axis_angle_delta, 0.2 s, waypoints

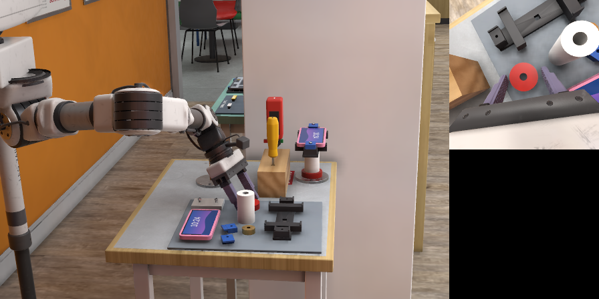R 723 116 23, 48 -16 -86, -33 -95 0, 69. Base. Camera 859 -1476 665, -11 95 -30, 99 11 -3

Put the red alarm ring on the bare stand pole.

gripper: 2.9
base: 0.0 0.0 0.0
